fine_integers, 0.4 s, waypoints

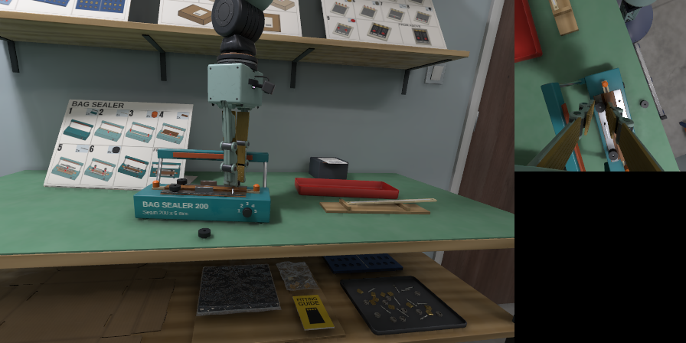R 514 -470 96, 0 0 -100, 50 86 0, 31. Base. Camera 540 101 237, -14 -96 -23, -99 13 4
51361,-46973,9577,8159,30314,14,3066,0,0,0

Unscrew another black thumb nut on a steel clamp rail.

51357,-46981,9582,8159,30314,14,1765,-15,1,1
